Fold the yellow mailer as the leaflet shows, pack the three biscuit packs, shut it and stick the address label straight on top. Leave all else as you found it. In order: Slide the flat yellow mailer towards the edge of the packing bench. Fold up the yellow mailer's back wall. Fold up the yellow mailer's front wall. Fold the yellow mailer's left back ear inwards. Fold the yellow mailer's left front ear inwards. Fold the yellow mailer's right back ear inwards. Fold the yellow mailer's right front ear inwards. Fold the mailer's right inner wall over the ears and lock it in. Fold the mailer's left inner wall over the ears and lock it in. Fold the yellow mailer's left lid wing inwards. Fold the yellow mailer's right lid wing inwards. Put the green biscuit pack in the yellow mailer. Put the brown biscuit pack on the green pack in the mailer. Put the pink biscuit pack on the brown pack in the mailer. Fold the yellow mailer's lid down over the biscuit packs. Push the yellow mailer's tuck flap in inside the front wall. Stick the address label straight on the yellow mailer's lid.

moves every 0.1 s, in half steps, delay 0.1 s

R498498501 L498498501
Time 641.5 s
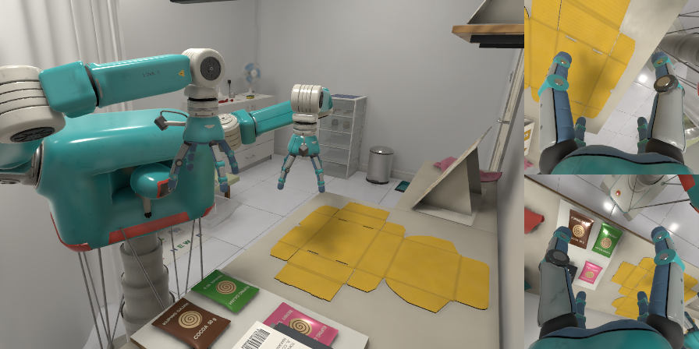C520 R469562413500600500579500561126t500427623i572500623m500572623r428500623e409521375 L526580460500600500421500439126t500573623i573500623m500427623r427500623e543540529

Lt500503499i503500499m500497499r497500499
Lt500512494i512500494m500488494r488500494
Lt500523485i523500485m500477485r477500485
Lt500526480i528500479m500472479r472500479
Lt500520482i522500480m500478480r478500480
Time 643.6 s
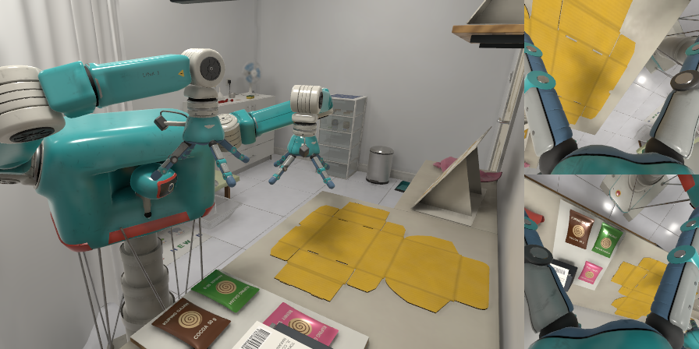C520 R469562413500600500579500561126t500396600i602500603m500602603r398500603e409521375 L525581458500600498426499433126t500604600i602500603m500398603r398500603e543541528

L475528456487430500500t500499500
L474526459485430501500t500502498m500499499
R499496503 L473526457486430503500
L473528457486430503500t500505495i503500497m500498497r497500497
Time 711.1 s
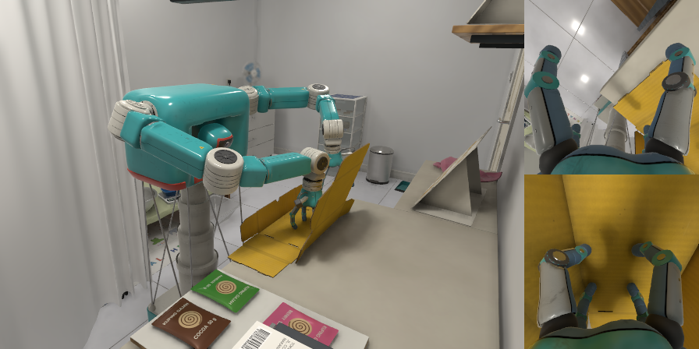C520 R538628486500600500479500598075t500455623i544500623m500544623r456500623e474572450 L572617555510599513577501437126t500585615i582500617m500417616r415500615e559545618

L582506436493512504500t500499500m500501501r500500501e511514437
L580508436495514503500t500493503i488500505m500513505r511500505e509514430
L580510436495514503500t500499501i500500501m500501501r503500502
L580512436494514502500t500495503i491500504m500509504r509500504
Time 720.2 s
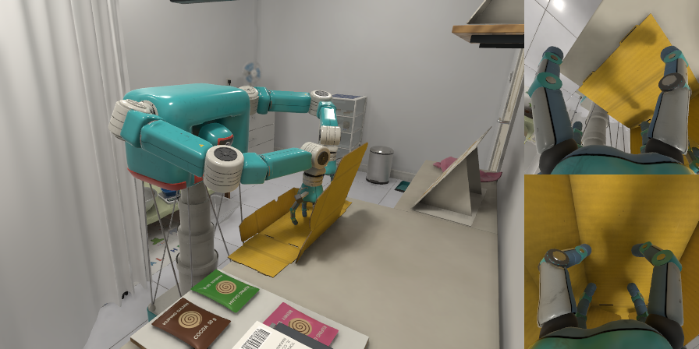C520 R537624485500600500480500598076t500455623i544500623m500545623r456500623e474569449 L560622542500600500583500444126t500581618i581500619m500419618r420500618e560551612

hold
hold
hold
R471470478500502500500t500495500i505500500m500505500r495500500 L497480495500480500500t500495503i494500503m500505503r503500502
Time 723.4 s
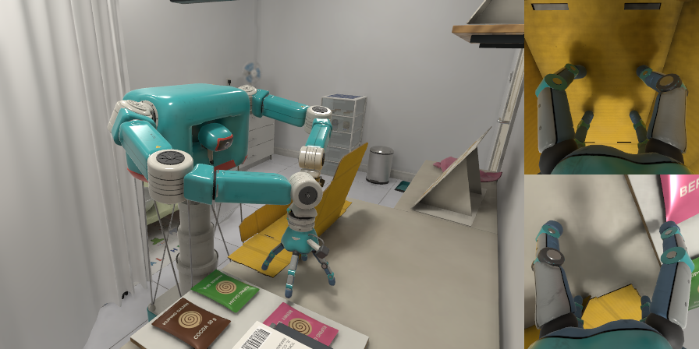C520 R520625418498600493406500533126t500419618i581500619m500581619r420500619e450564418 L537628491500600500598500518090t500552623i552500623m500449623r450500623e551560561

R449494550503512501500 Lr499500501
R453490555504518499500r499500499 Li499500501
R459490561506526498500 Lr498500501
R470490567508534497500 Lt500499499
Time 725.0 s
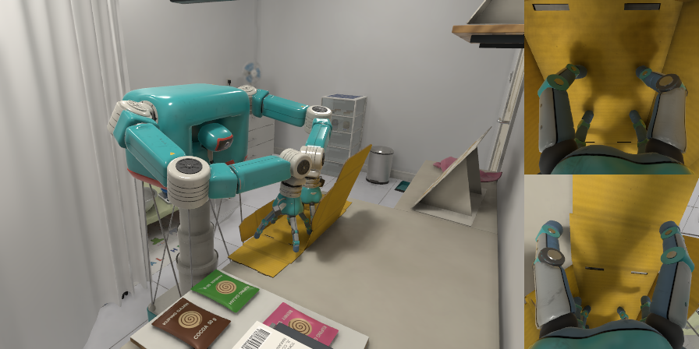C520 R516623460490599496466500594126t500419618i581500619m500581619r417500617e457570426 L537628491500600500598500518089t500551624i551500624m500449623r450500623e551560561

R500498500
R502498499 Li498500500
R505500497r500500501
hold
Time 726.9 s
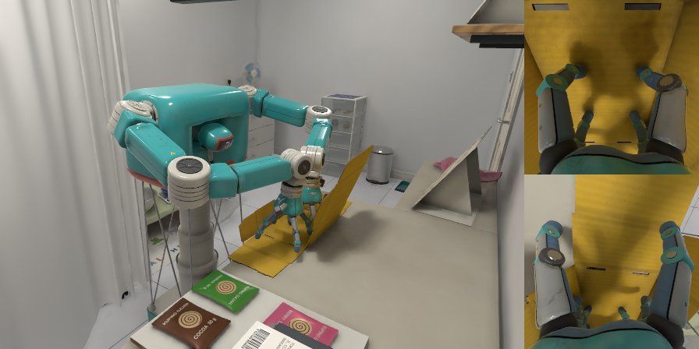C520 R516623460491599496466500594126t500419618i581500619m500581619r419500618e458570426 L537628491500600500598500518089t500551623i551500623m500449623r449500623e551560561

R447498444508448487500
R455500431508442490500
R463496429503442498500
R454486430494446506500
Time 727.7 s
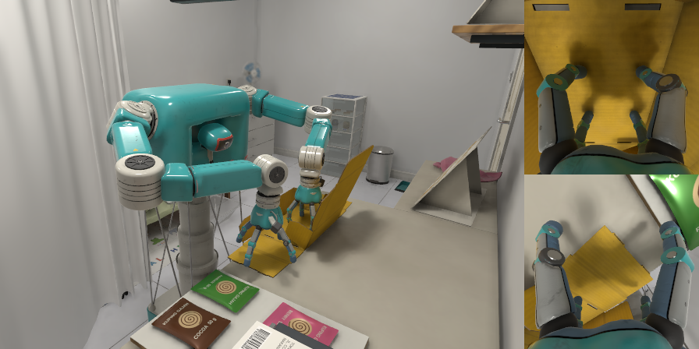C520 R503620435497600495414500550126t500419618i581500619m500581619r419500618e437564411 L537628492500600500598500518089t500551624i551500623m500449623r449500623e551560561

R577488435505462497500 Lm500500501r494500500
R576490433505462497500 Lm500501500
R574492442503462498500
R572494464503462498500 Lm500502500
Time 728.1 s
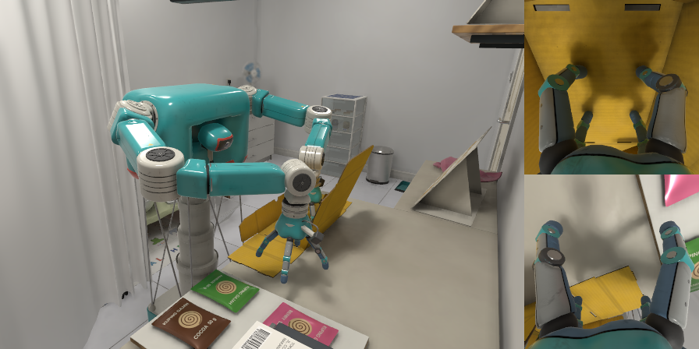C520 R520618420499600499403499524126t500419618i581500619m500581619r419500618e448561416 L537628492501600500598499518091t500551624i551500624m500447623r449500623e551560561

R567500499501464497500
R561508541499466498500 Li499500501m500501500
R558512570499468498500
R557514580499470498500 Li499500500
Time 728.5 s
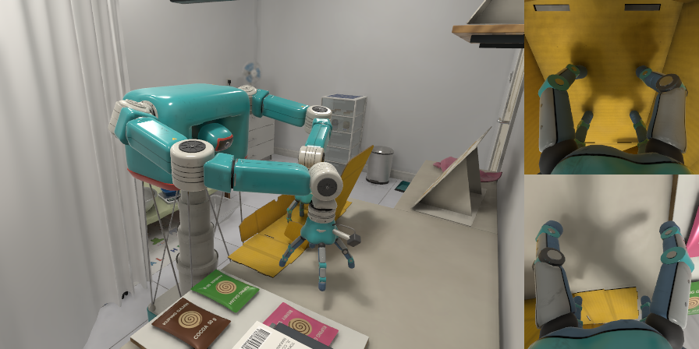C520 R534619420500600500400500498126t500419618i581500619m500581619r419500618e462560427 L537628492501600500598499518090t500551624i551500624m500448623r449500623e551559560

R542510568500476500500
R511502546 Lm500501500r494500500
R489496531 Lr496500500
R479490519 Li494500501m500497501
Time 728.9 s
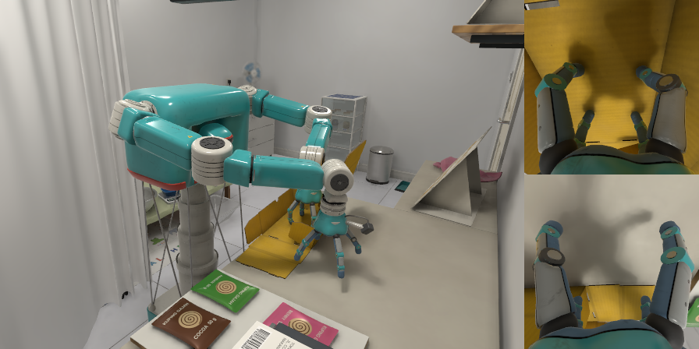C520 R542620433501600502402501481126t500419618i581500619m500581619r420500619e469560436 L538628492500600500598500519086t500551624i555500623m500452623r446500623e551560561

R483494499496502501500 Li493500501r498500501
R494502466498506501500r496500498 L497516502i492500501m500496501
R491502439498514501500r495500498 Lr499500501
R470492429497522499500r498500499 Lt500501500i491500501m500495501r500500501
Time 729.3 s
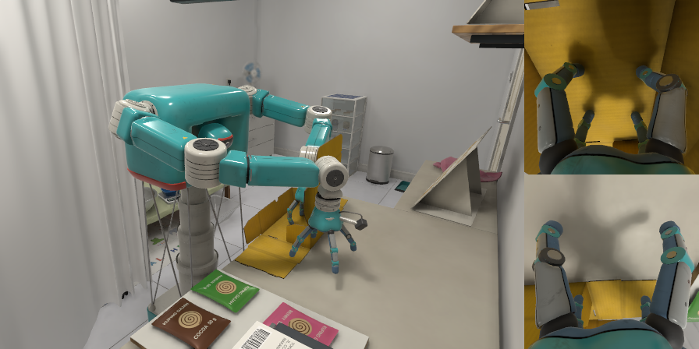C520 R539620433500600500401500483126t500419618i581500619m500581619r420500619e466560432 L537628492500600500598500518086t500551624i555500623m500451623r446500623e551560561

R448484429496528501500 Lt500498500i493500501m500501501r503500501
R441480429496528501500r501500501 Lt500494500i489500501m500507500r509500500
R438484452496528501500 Lt500490499i483500500m500513499r516500500
R423494496494526502500 Lt500491499i482500500m500514499r517500499
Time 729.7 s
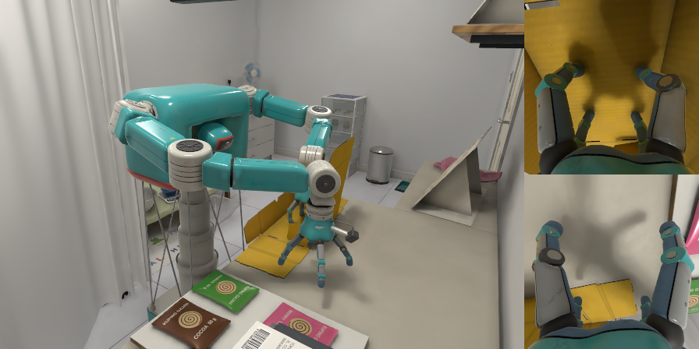C520 R530617417500600497400500502126t500419618i581500619m500581619r418500618e458559423 L537628492500600500598500518085t500549624i554500623m500452623r446500623e551560561

R410500530492524503500r501500500e422510451 Li484500500m500510500r514500500
R407502544493524504500 Lt500501500i488500500m500500501r511500500
R410502545495524503500 Lt500510501i500500501m500485501r497500501
R410504545495524503500 Lm500482500r495500500
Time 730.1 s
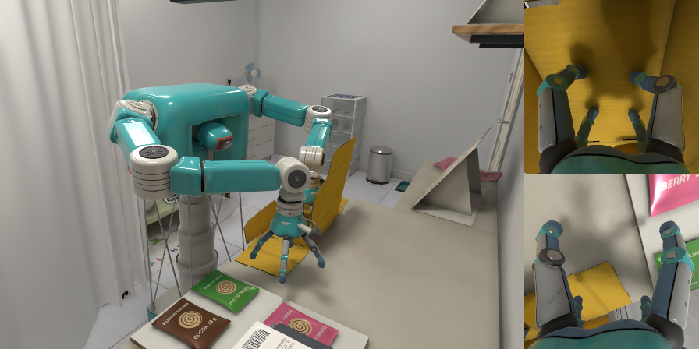C520 R512617420498600492402500521126t500419618i581500619m500581619r420500619e441560413 L537628491501600500598500518066t500541623i550500623m500462623r453500623e551559561

R409504543492524503500 Lt500507500i502500501m500480500
R409504543492524503500 Lm500481500r494500501
R410504545493524504500 Lt500502500i503500501m500486499r493500501
R411504547493522504500 Lm500490499
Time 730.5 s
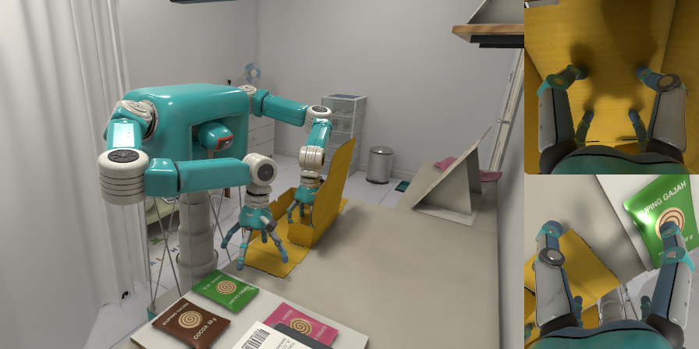C520 R492618430495599487407501538126t500419618i581500619m500581619r419500618e428560408 L537628491500600500598500518090t500551623i549500623m500447623r452500623e551560561

R413506550492516505500 Lm500501500r492500501
R415510553490508507500 Li504500501m500507501r491500501
R441510556491502508500 Lt500499500m500509501r490500500
R491508556e544510512 Li505500501
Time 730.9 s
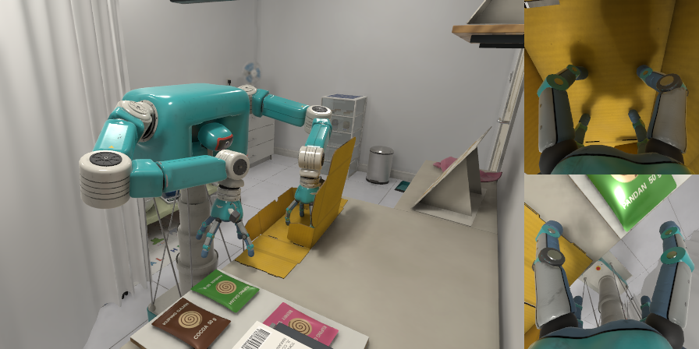C520 R473620440491598481412501548126t500419618i581500619m500581619r419500618e421562406 L537628491501600500598499518097t500552623i549500623m500442623r452500623e551559561

R532508538501500502500e556498513 Lm500505500r489500500
R549510506507500496500e532494508 Li506500501m500505500
R554510484513504494500 Lm500505500r491500500
R561508479519510490500 Li507500501
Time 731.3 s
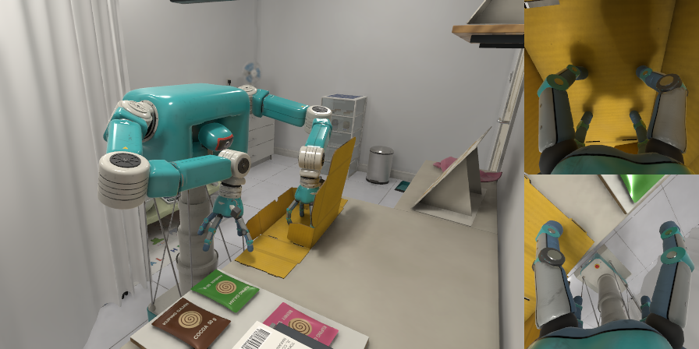C520 R476622448490598481413500548126t500419618i581500619m500581619r419500618e429562408 L537628491500600500598500518090t500551623i549500623m500447623r449500623e551559560

R564506492520514487500
R563504509518510488500 Li507500501
R560502525513506491500 Li508500501
R555500540507504493500r497500499 Lm500502501r494500500
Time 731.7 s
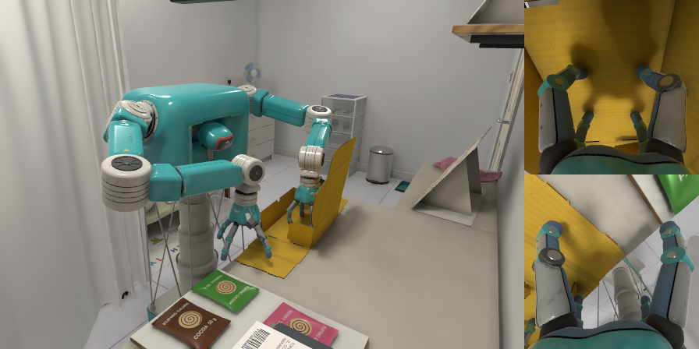C520 R489624446496600495417500555126t500419618i581500619m500581619r421500619e431564409 L537628491501600500598499518089t500551623i550500623m500449623r447500623e551559560

R545500550 Lr495500500
R532498560498500501500r496500498 Li508500501m500501501
R517496566493500504500r496500498 Lr497500501
R499494568488500508500 Li509500500r498500500
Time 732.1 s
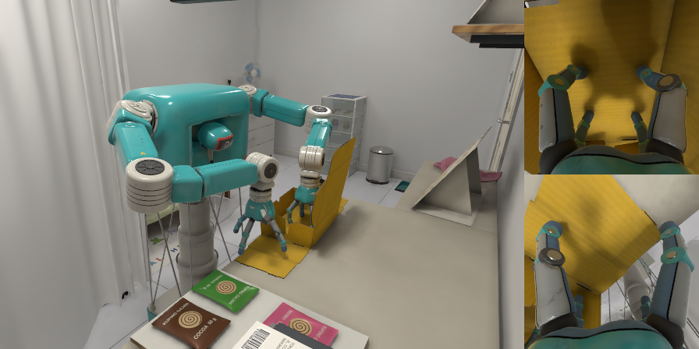C520 R499624457498600498417500556126t500419618i581500619m500581619r421500620e441567414 L537628491500600500598500518088t500551623i550500623m500450623r445500623e551559560

R491494556490500507500r496500498 Lr499500500
R493496529495498503500
Rr497500498 L499518506500498500500i510500500r500500501
Lm500499500r501500500
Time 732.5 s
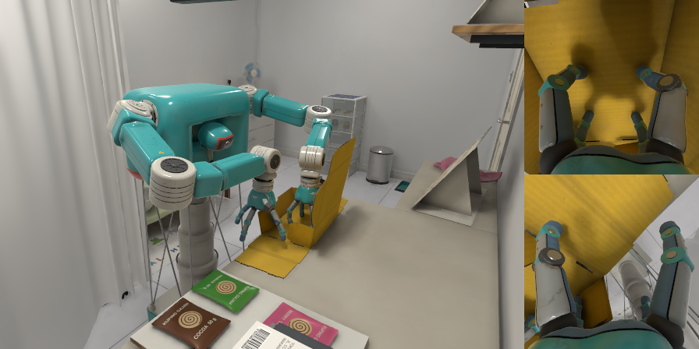C520 R498623467495599491417500556126t500419618i581500619m500581619r418500618e450568420 L537628491500600500598500518088t500551623i550500623m500450623r445500623e551559560

hold
Rr499500499 Lr502500500
hold
Li510500500r503500501
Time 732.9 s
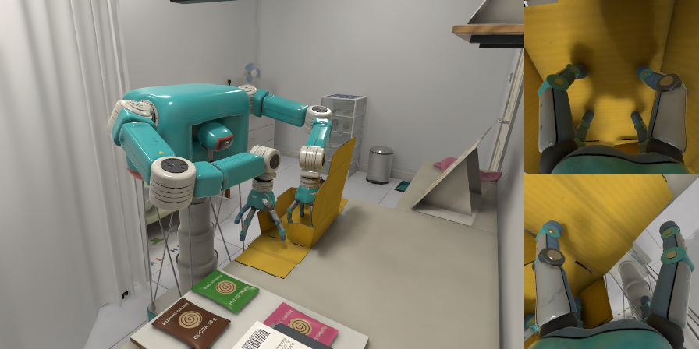C520 R498623467495599491417500556126t500419618i581500619m500581619r417500617e450568420 L537628491500600500598500518088t500551623i551500623m500450623r446500623e551559560

Rr501500500
Lm500499500r504500501
Rr501500501
Lr504500501
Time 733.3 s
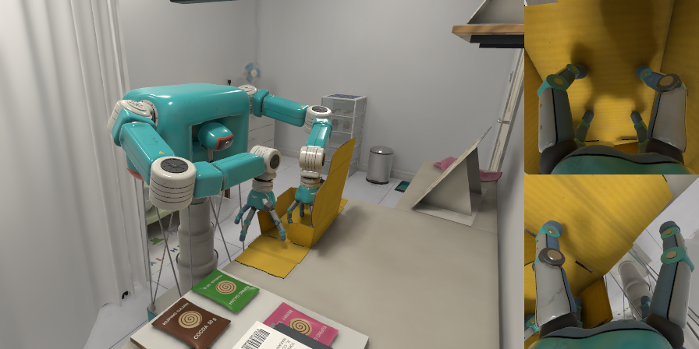C520 R498623467495599491417500556126t500419618i581500619m500581619r418500617e450568420 L537628491500600500598500518088t500551623i551500623m500449623r446500623e551559560

Lm500499500r505500501
Rr501500501
hold
R502498499r502500501 Lm500499500r506500500
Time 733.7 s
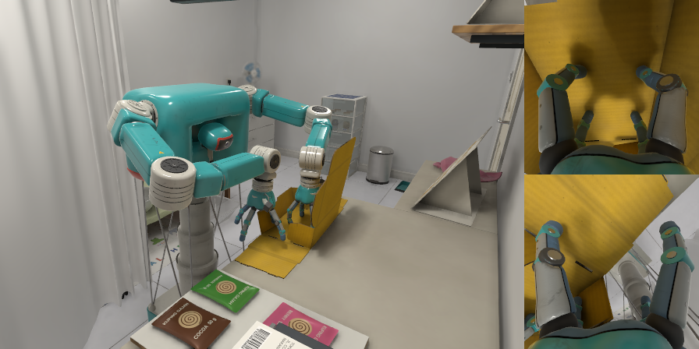C520 R498623467495599491417500556126t500419618i581500619m500581619r418500618e450568420 L537628491500600500598500518089t500551623i552500623m500449623r447500623e551559560

R505500475503500498500
R507502445510500493500
R497502426512500492500 Li509500500m500498500r506500500
R485500426510500493500
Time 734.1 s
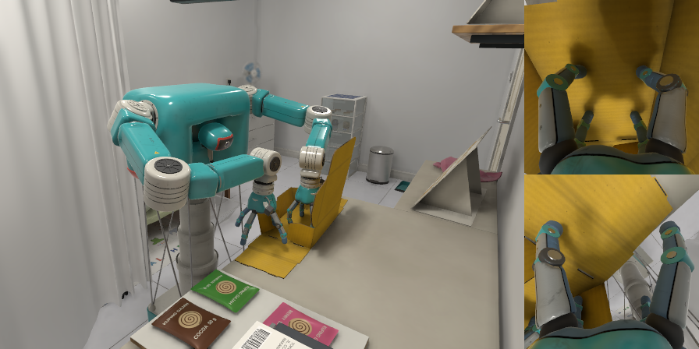C520 R499624462497600495417500556126t500419618i581500619m500581619r419500619e446568417 L537628491500600500598500518089t500551623i552500623m500449623r448500623e551559560

R475492430
R467484435502502499500r499500500 Lr506500501
R454478478497512502500 Li508500500
R439478528491528508500
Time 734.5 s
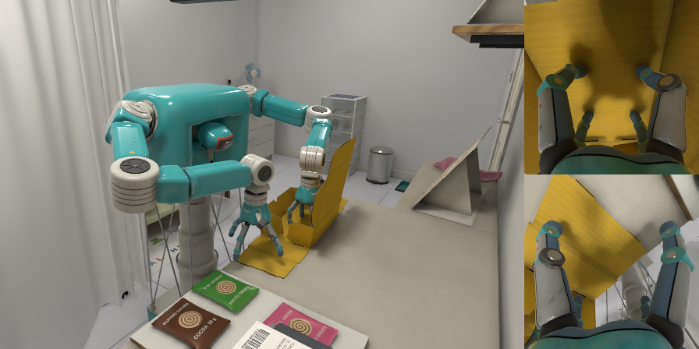C520 R494623446500600500418500557126t500419618i581500619m500581619r419500619e432565410 L537628491500600500598500519089t500551623i552500623m500449623r449500623e551559560

R435478557487536513500 Lm500499500
R434478563487538516500
R437480565487538516500e533496510
R446480564488540515500e545480514
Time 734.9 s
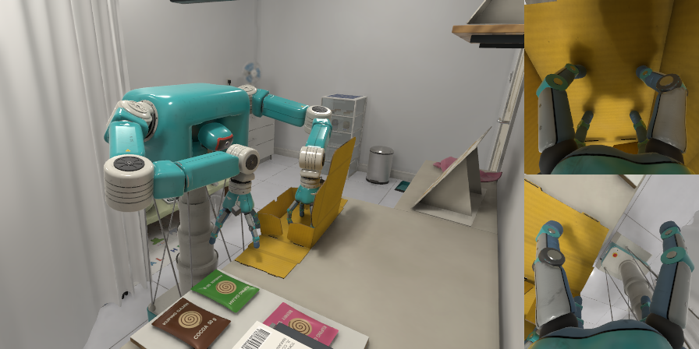C520 R480618455491599493433499574126t500419618i581500619m500581619r419500619e432564410 L537628491500600500598500519089t500551623i552500623m500448623r449500623e551559560

R472484571490542514500e565474522 Li507500500
R498490578493546514500e582478537
R522492584495548515500e591480551
R532494585495546515500e587484555
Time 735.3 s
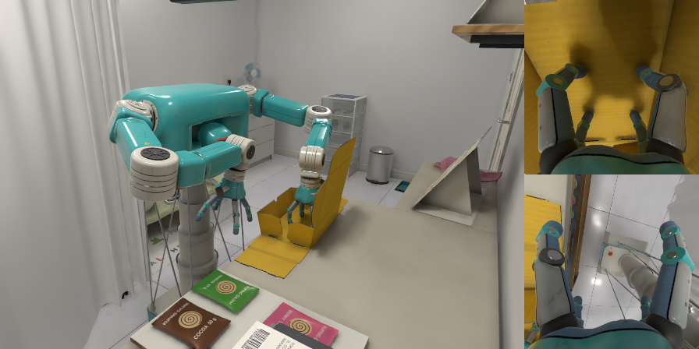C520 R473616470478597490459500591126t500419618i581500619m500581619r419500619e445560415 L537628491500600500598500519089t500551623i552500623m500448623r449500623e551559560

R531494554497532509500
R525490512
R521488488 Li506500500
R519490485 Lm500500501
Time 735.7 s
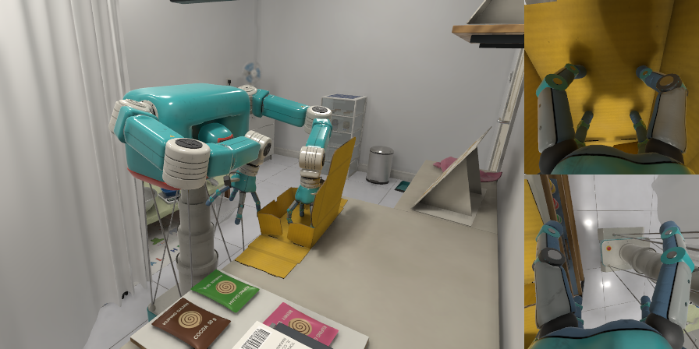C520 R479614481469595494481500598126t500419618i581500619m500581619r419500619e457557423 L537628491500600500598500519090t500551623i552500623m500448623r449500623e551560560

R492500488501500497500
R458512487500500493500r500500499 Li506500501
R457512490501500494500 Lm500501500
hold
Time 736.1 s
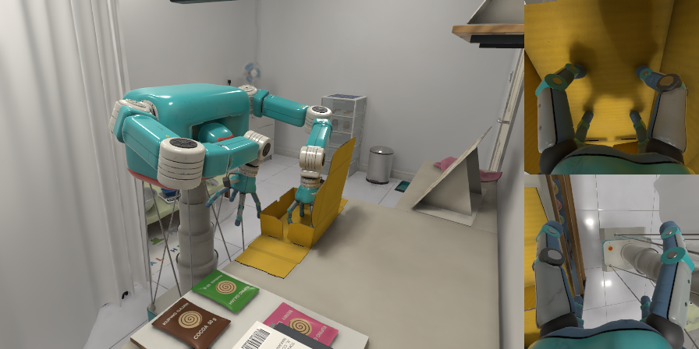C520 R477615478472596494481501598126t500419618i581500619m500581619r419500619e454557420 L537628491500600500598500519090t500551623i552500623m500448623r449500623e551560560

R498498501
hold
R497498499t500498499i502500498m500502498r498500499 Li505500501
R483504478501500497500t500490492i511500492m500511492r489500493
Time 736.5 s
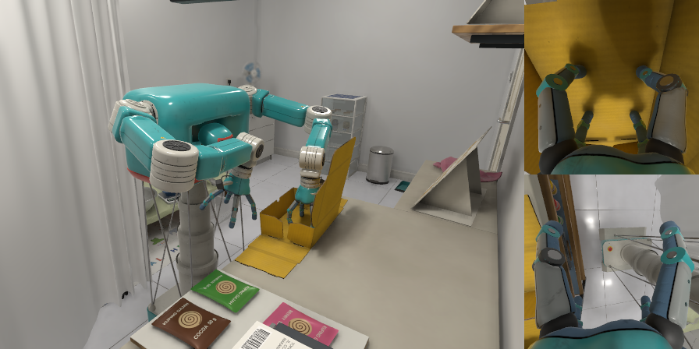C520 R475615478473596495481500598126t500419618i581500619m500581619r419500618e452558419 L537628491500600500598500519089t500551623i552500623m500448623r449500623e551560560

R461512449501502494500t500482486i520500485m500520485r480500486
R447516430502502492500t500482486i519500486m500518486r482500486
R444516426500500493500t500489491m500512490
R447516430501500494500 L494516513500498500500
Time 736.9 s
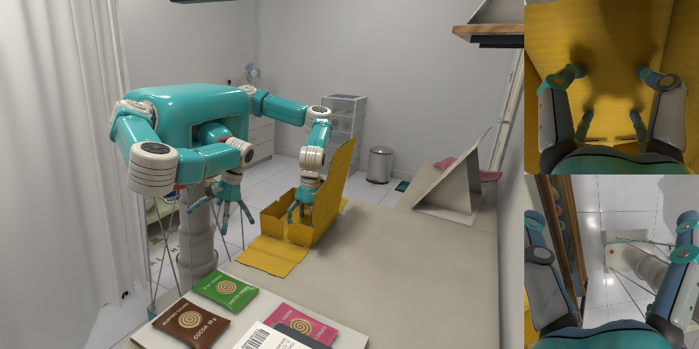C520 R468618468476597496482500598126t500403607i597500607m500597607r402500607e440557411 L537628491500600500598500519089t500551623i552500623m500448623r449500623e551559560

R445516431501502494500r498500498 L489516519500494500500r505500501
R444516429500502493500 L485518524500492500500
R447516430500500493500 L483516525500494500500
R465510454 L483518525501494502500
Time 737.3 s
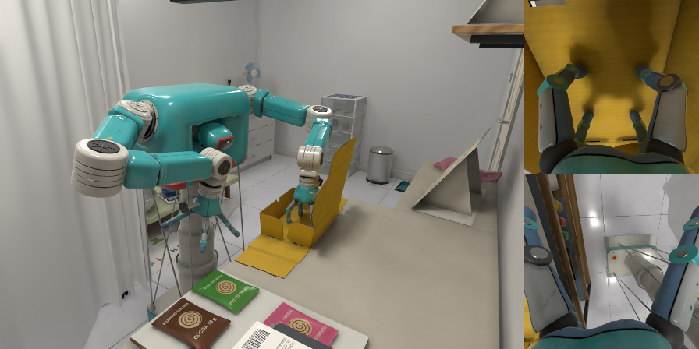C520 R456622453481598497483500599126t500401604i602500603m500601603r400500605e416554404 L536628493501600500598499522089t500551623i552500623m500449623r449500623e552559562

R485502481 L485518524501492502500
L489518519
hold
Li507500500r506500500
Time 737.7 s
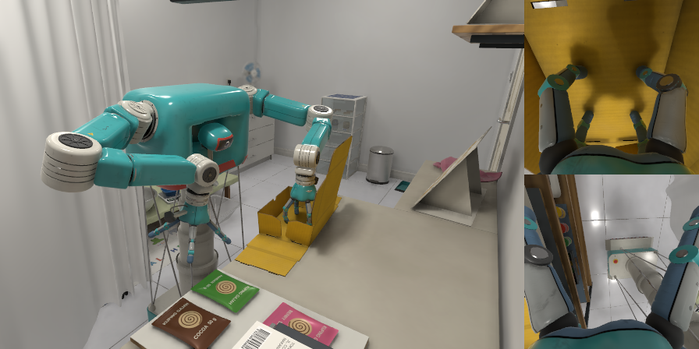C520 R452623447483598497483500598126t500401604i602500603m500602603r399500603e407552404 L534628496501600500597499525089t500551623i550500623m500449623r448500623e553559564

hold
Li508500500r507500500
hold
R514494496498500497500t500507505i494500505m500493506r505500504 L497512509500498500500
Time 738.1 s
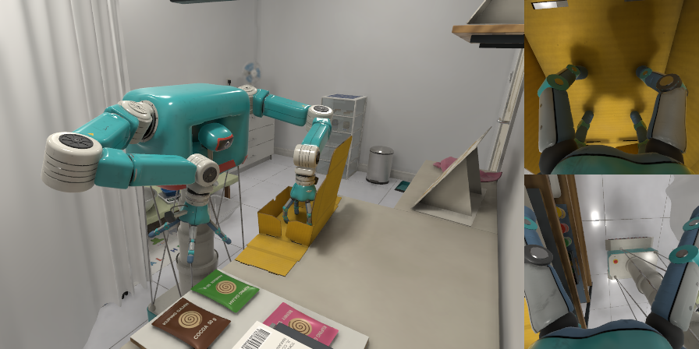C520 R452623447483598497483500598126t500401604i602500603m500602603r399500603e407552404 L534628496500600500597500525089t500551623i550500623m500449623r447500623e553559564

R548484478492496491500t500513510i489500509m500487510r511500508e524492501 L501502509500496500500i509500500r507500500
R578476466488494489500i488500508m500487509r511500508e542490501 L507490507500492500500
R591474460485494488500i488500509m500488509r513500509e550490503 L512480504500492500500i505500500
R588474459484492487500t500503502i488500508m500490507r511500508 L516474499500494500500i496500500r499500500
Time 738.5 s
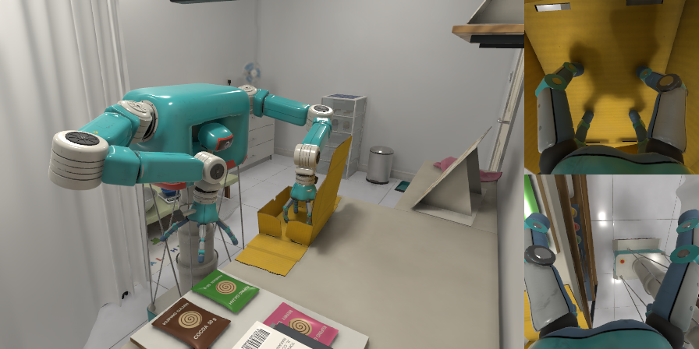C520 R461621442488599491481506598126t500411613i593500610m500591611r408500610e412550404 L535628497500600500596500528089t500551623i557500623m500449623r453500623e553559565

R587474457485492484500t500506505i495500504m500495504r505500504 L527482501i494500500r496500500
R588474459486492485500t500503502i497500502r503500502 L531494504i494500500r495500500
R588474459484492487500t500508504i489500505m500488505r510500505
R590474458484494487500t500502501i497500502m500498501r503500502 L504498502i498500500
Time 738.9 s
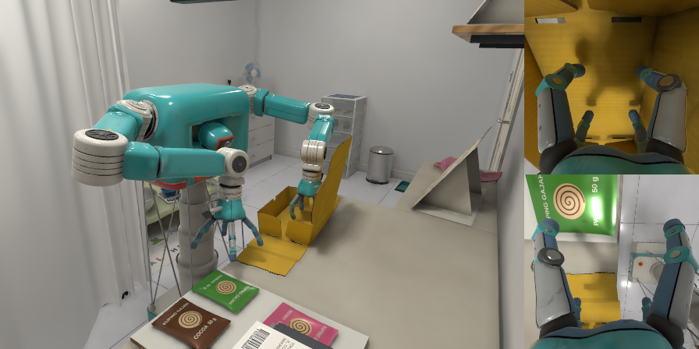C520 R481616433498598480476519595126t500417617i584500617m500583617r416500617e422549405 L540624497500600500595500530089t500551623i553500623m500449623r451500623e554557566

R588478459484494487500t500506503i491500504m500490504r509500504
R589482461482494488500t500499500i503500499m500503499r498500499e554498517
R591490460479498490500e559500521
R591496460478500493500i504500498m500505498e565504526
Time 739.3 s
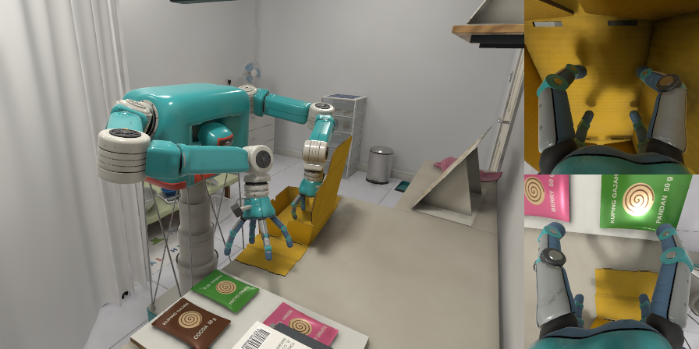C520 R501611424508595469474532591126t500421619i577500620m500576620r423500620e432549408 L541624497500600500595500530089t500551623i552500623m500449623r449500623e554557566

R591498460478500493500e566506531
R587506462481500493500
R575528465487500494500
R555544474491500497500
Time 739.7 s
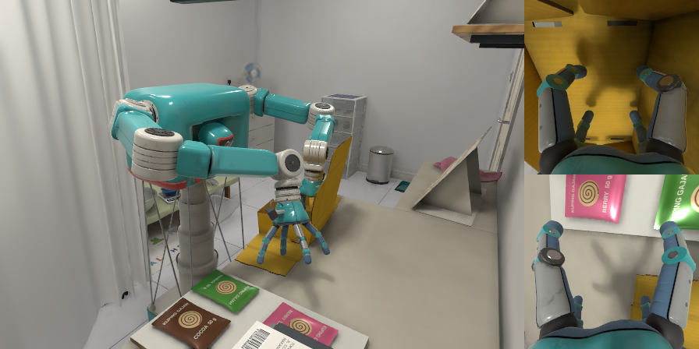C520 R521612414512589455476546585126t500419618i581500618m500581619r420500619e447550414 L541624497500600500595500530089t500551623i552500623m500449623r449500623e554557566

R527536487
R504524499
R495518503
R492514503
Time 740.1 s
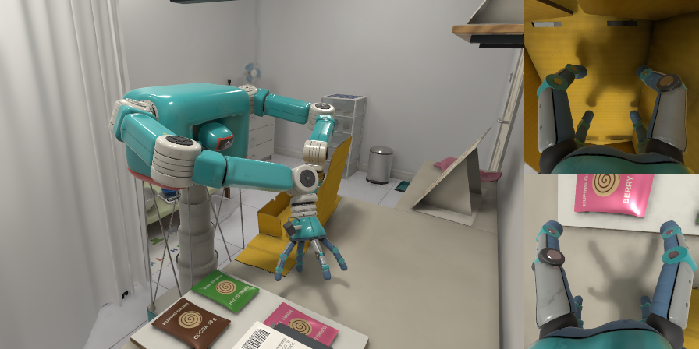C520 R528619411513587452477550583126t500419618i581500618m500581619r419500619e453555419 L541625497500600500595500530089t500551623i552500623m500449623r449500623e554557566

R484506508
R474506512
R468506514
R467506515m500503498
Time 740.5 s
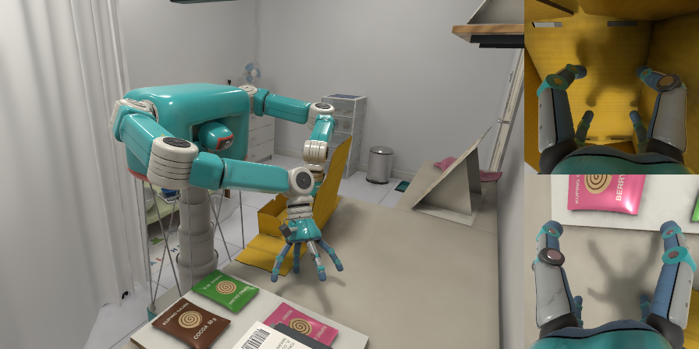C520 R526620412514587452477550584126t500419618i581500618m500578620r419500619e451556418 L541624497500600500595500530089t500551623i552500623m500449623r449500623e554557566

R467506515m500504498
R472506511
R483506507m500506497
R492500503m500507497
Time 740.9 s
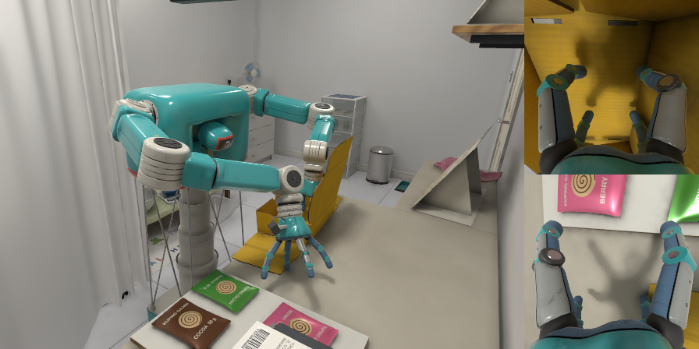C520 R520620415514587452477550584126t500419618i581500618m500578620r419500619e447556415 L541625497500600500595500530089t500551623i552500623m500449623r449500623e554557566

R497486499m500507496
R502470499m500507496
R504458499m500501499
R492464505502500503500m500498501
